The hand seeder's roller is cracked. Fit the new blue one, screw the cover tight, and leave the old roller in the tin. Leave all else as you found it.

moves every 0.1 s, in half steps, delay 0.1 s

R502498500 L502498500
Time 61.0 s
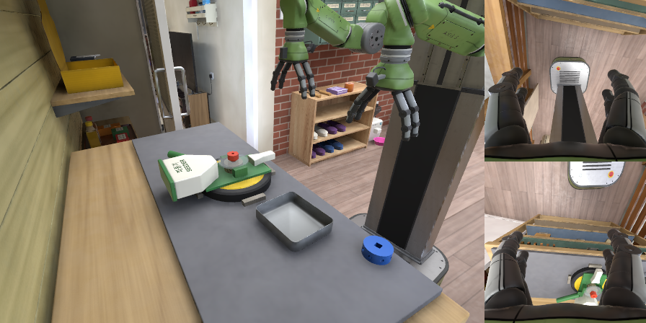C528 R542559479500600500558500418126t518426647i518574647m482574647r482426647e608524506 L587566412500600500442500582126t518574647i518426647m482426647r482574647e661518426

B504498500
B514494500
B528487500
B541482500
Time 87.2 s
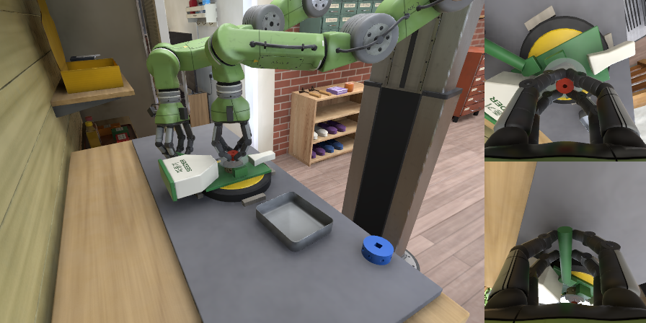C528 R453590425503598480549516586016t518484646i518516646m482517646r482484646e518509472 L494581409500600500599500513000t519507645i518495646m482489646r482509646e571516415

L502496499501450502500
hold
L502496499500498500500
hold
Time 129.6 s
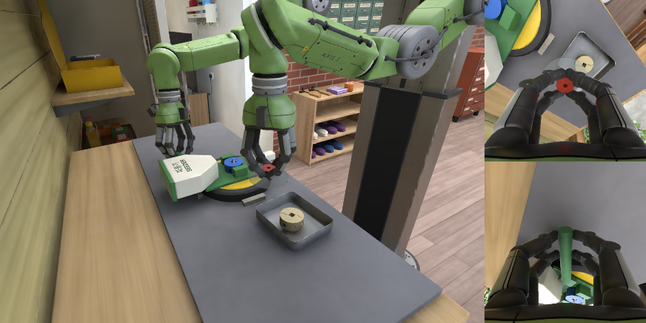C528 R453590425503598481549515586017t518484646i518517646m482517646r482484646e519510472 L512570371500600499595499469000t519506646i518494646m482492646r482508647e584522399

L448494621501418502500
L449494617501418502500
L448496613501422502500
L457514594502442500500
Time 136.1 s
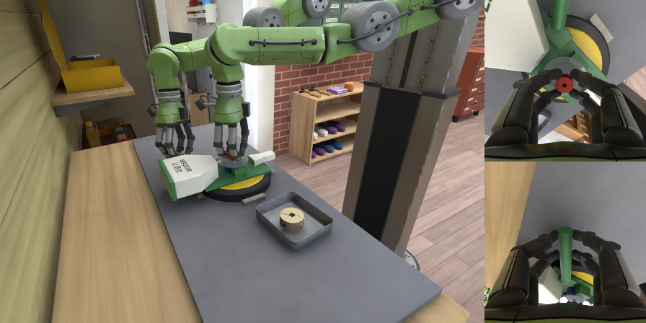C528 R453590425503598480549516586017t518484646i518517646m482517646r482484646e519510472 L494581408501600501534499594015t518517646i518486646m482485646r482515646e571511415

L504496499500380500500t501500500i500496500m500498500r500501500
L504498499500374500500t500498500i500501500m500501500
L502496500498376500500
L502496500498376500500
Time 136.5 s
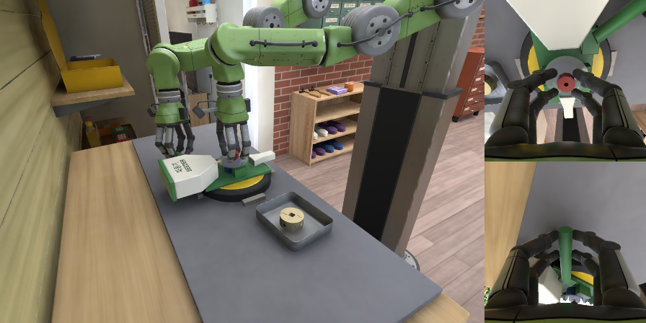C528 R453590425503598480549516586017t518484646i518517646m482517646r482484646e519510472 L494581408501600501452500588021t519518647i518481647m482482647r482518646e571513415

L504498501500374502500
L506498500500374502500i500501500
L504498499500376500500
L504498499500376500500
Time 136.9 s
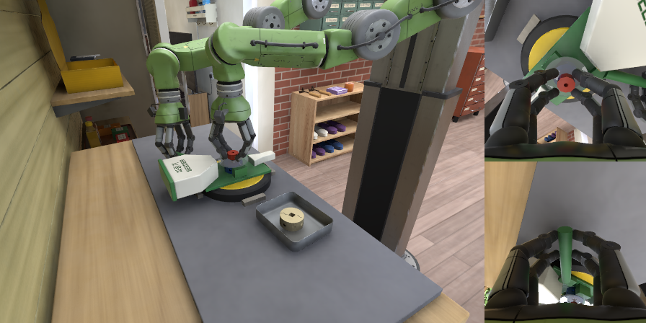C528 R453590425503598480549516586017t518484646i518517646m482517646r482484646e519510472 L494581408500600500402500519019t518518647i518482647m482482647r482518646e572515415

L504498501500376500500
L504496501500374500500
L502496500500374498500
L504498499500374498500
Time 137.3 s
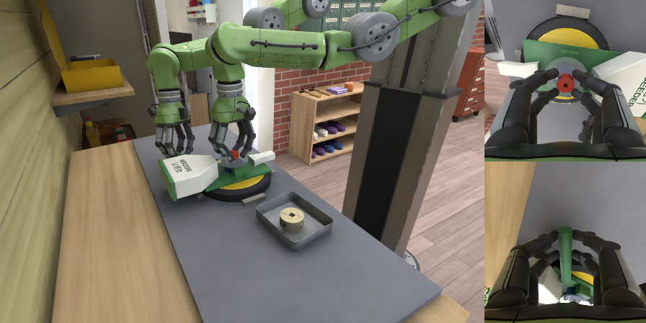C528 R453590425503598480549516586017t518484646i518517646m482517646r482484646e519510472 L494581408500600500416500445019t518518647i518482647m482482647r482518646e572516415

L504498499498376500500
L504498499498376500500
L504498501500374500500
L504498499500374500500
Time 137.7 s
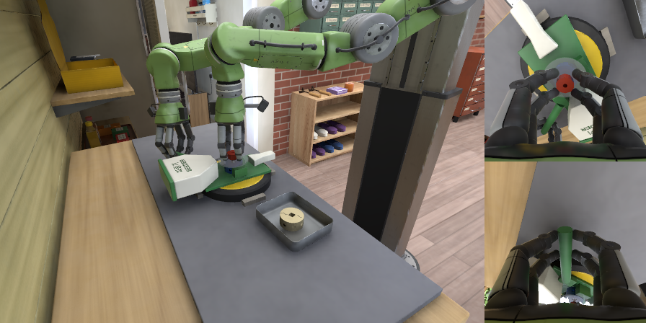C528 R453590425503598480549516586017t518484646i518517646m482517646r482484646e519510472 L494581408501600500490500401019t518518647i518482647m482482647r482518646e571516415

L504498499500376500500
L504496499500376500500
L504498499500374500500
L504496499500374500500
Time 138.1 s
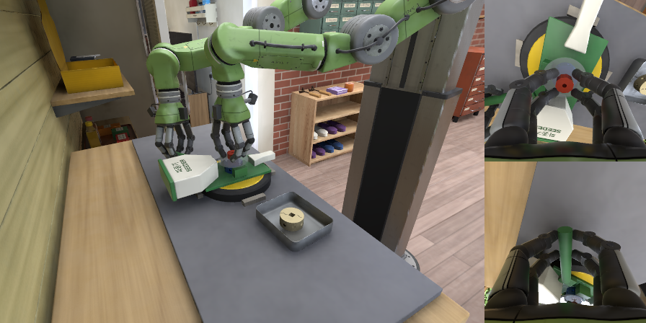C528 R453590425503598480549516586017t518484646i518517646m482517646r482484646e519510472 L494581408501600501578500437019t518518647i518482647m482482647r482518646e571517415

L504498499500376500500
L504498499498376500500
L504498501498376500500
L504498501500382500500
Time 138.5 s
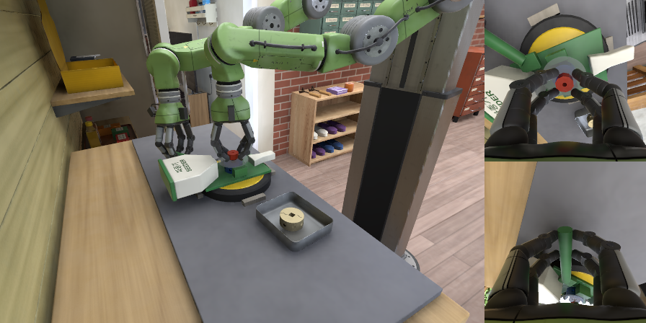C528 R453590425503598480549516586017t518484646i518517646m482517646r482484646e519510472 L494581408501600500598499521019t518518647i518482647m482482647r482518646e571517415

L504498501500424502500
L504496499
L506498500500496500500
hold
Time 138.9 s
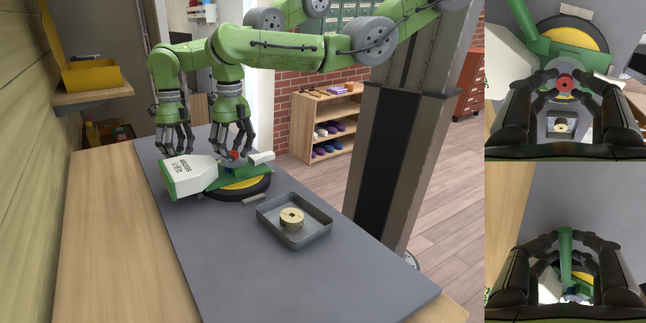C528 R453590425503598480549516586017t518484646i518517646m482517646r482484646e519510472 L494581408500600500579500561019t518518647i518482647m482482647r482518646e572518415

L504498499500500500500
Lt500497500i500503500m500503500r500498500
L502498500t500495500i500505500m500506500r500496500
Lt500495500i500505500r500495500
L501498502t500495500i500505500m500506500r500495500
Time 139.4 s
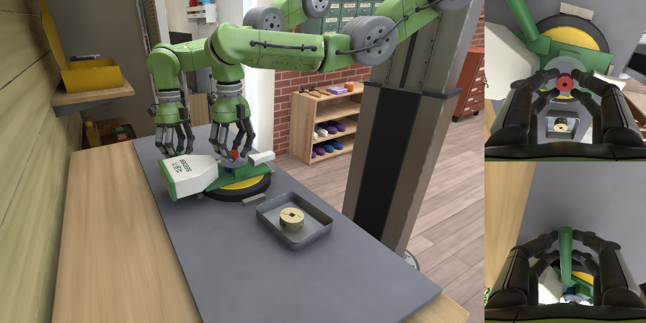C528 R453590425503598480549516586017t518484646i518517646m482517646r482484646e519510472 L494581408501600500579499561016t518516647i518484647m482484647r482517646e571517415

L502498500t500495500i500505500m500506500r500495500
L502498500t500495500i500505500m500506500r500495500
L504498501500510500500t500495500i500505500m500507499r500501500
L504498501500550500500t500494500i500501500
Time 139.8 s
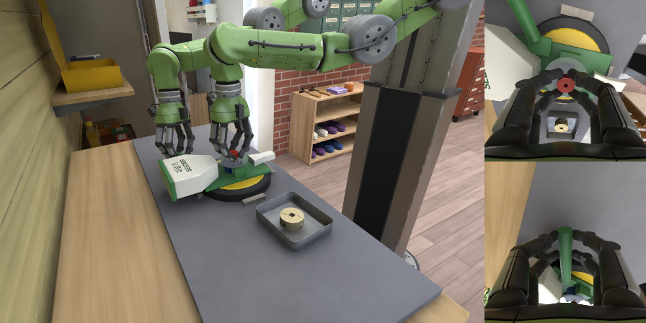C528 R453590425503598480549516586017t518484646i518517646m482517646r482484646e519510472 L494581408501600500579499561005t518510647i518490647m482489648r482513647e571517415

L504500501502594500500t500496497i500506497m500508496r500493497
L504500501502620500500t500494496i500510495m500512494r500487495
L504498501502626500500t500490494i500516493m500517492r500482493
L504498501500626502500t499490496i500514494
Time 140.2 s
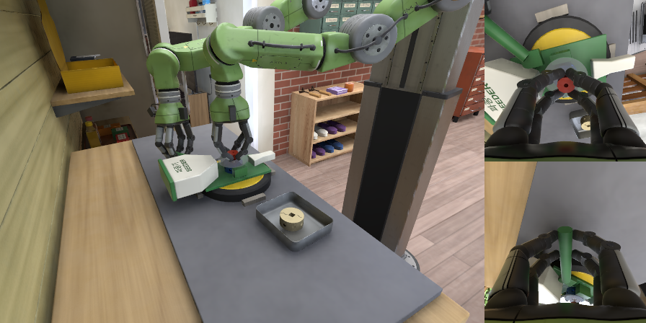C528 R453590425503598481549515586017t518484646i518517646m482517646r482484646e519510472 L493581408501600500599499511000t519507646i518492646m482493647r482511646e571517415

L504496501501624502500r500486495
L506496500500624500500m500514494
L504496499500626500500
L504498499500626500500
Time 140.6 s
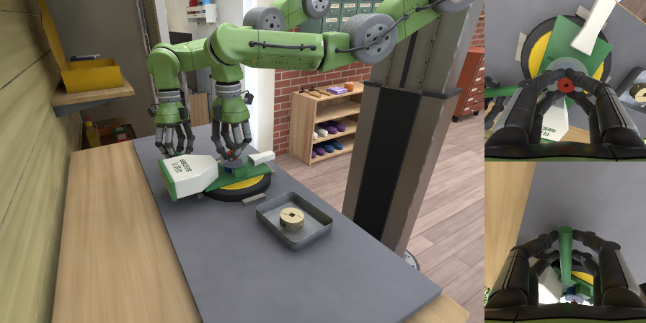C528 R453590425503598480549516586017t518484646i518517646m482517646r482484646e519510472 L493581409500600501578500438000t519506646i518494646m482494646r482509646e571516415

L504498499500626500500e496496499
Re493490496 L502498499500624500500
L502498499500624500500e496496499
Re495490497 L502496499502626500500
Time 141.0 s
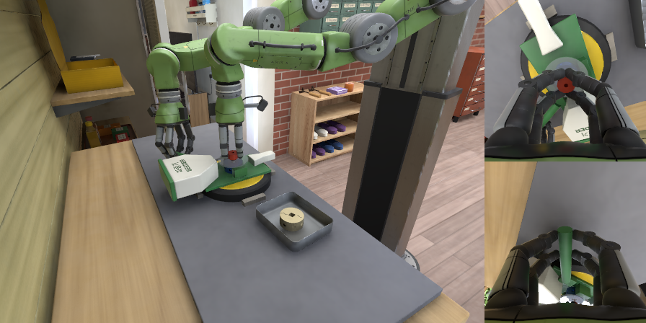C528 R453590425503598480549516586017t518484646i518517646m482517646r482484646e519510472 L494581409501600500491500400000t520505646i518494646m482494647r482508646e571516415

L502498499502626500500e496498499
Re495488497 L502498499500626502500e494498499
L502498499500624502500
L502498500500624502500
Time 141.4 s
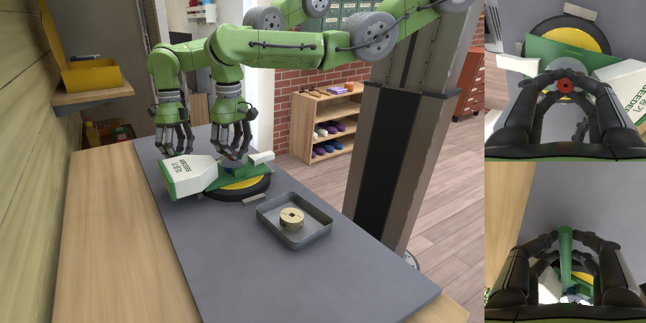C528 R453590425503598480549516586017t518484646i518517646m482517646r482484646e518509472 L494581409501600501423501436000t519505646i518493646m482494647r482508646e571516415

L502498500500626500500
L502496500500626500500
L502498500502626500500
L502498500501626502500
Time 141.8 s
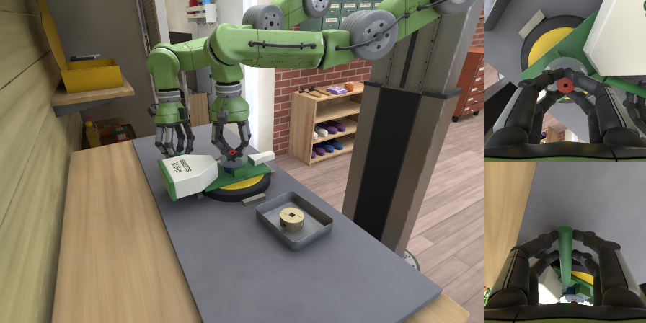C528 R453590425503598480549516586017t519484646i518517646m482517646r482484646e518509472 L494581408501600500404501529000t519505646i518493646m482494647r482508646e571515415

L502498500501626502500
L502498500500624502500
L502498500500624500500
L501498502502626500500
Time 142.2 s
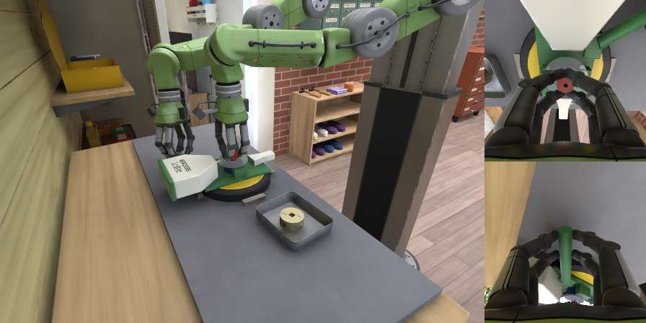C528 R453590425503598480549516586017t519484646i518517646m482517646r482484646e518509472 L494581408501600500462500592000t519505646i518493646m482494647r482508646e571514415

L503498503502618500500
L503498503501576502500
L503498503500532502500
L503498503500506500500
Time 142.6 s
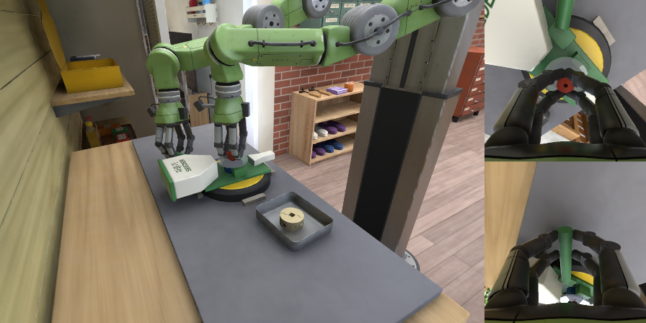C528 R453590425503598481549515586017t519484646i518517646m482517646r482484646e518509472 L494581408501600500533500594000t519505646i518493646m482494647r482508646e571512415

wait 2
L503496503m500514493
Lt499497498i500507496m500508495r500493496
Lt499506500i500497499m500497498r500502499
L503494503501490502500t499512501i500490501m500490500r500509501
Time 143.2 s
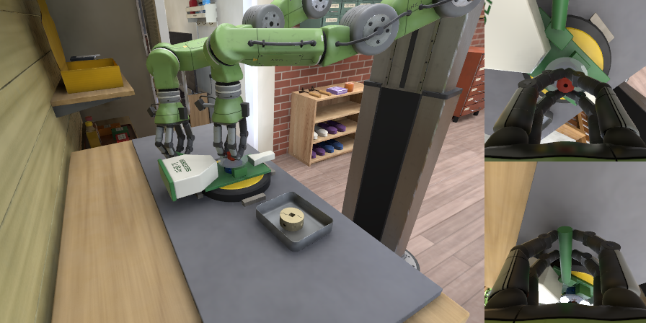C528 R453590425503598480549516586017t519484646i518517646m482517646r482484646e518509472 L494581408501600500539500592000t519505646i518493646m482494647r482508646e571512415

L503494503501450502500t499512501i500489501m500489500r500510501
L504494501501406502500t499511501i500489501m500489501r500510501
L504496499500382500500t500504500m500492500
L504498499500376498500t500499500i500499500m500497500r500501500
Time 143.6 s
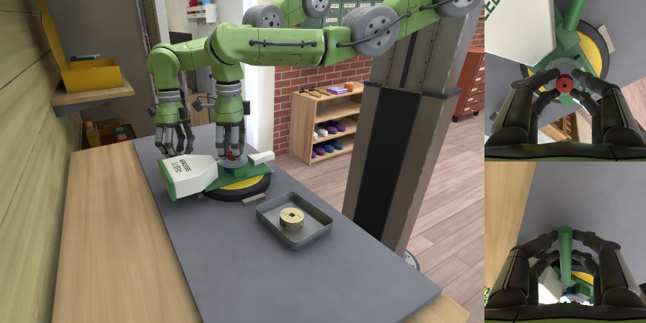C528 R453590425503598480549516586017t519484646i518517646m482517646r482484646e518509472 L493581409500600501507500600019t518518647i518483647m482483646r482517647e571513415

L504496499500376500500t500498500m500501500
L504498499500378500500i500502500
L506500500500378500500m500502500r500499500
L504496499500376500500
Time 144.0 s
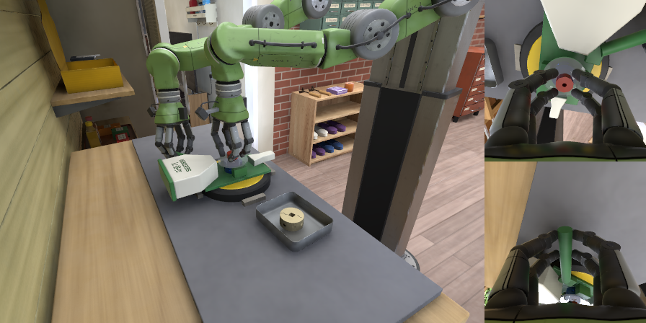C528 R453590425503598480549516586017t519484646i518517646m482517646r482484646e518509472 L494581409500600501428500570020t518517647i518482647m482481646r482518646e571515415

L506498500500376500500
L504498499500376500500
L504498501500378500500
L504496501500378500500
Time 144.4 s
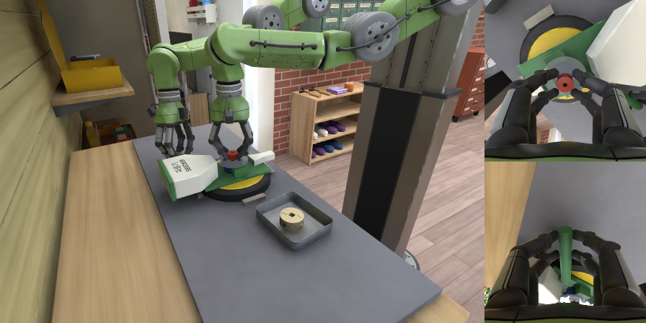C528 R453590425503598480549516586017t519484646i518517646m482517646r482484646e518509472 L494581408500600500401500489019t518517647i518482647m482482646r482518646e571516415

L504496501500376498500
L504498499500378498500
L504498499500376500500
L504498499500376500500
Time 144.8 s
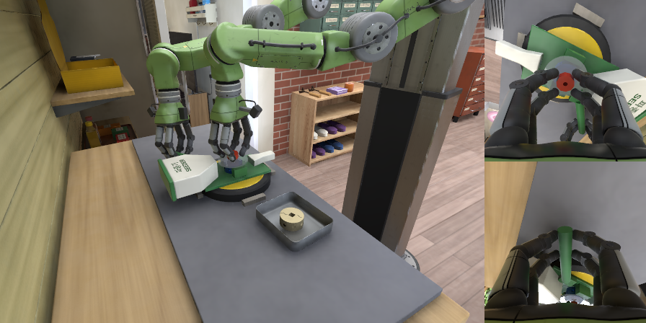C528 R453590425503598480549516586017t519484646i518517646m482517646r482484646e518509472 L493581409500600500444501417019t518517647i518482647m482482646r482518646e571516415

L504498499500376500500
L504496499500378500500
L504496499500378500500
L504498499500378500500
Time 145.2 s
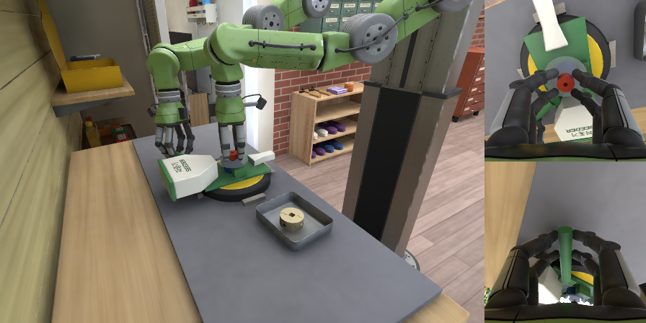C528 R453590425503598480549516586017t519484646i518517646m482517646r482484646e518509472 L493581408500600500528500404019t518517647i518482647m482482646r482518646e571516415

L504498499500376500500
L504498499500376500500
L504496501500376500500
L504496501500378500500
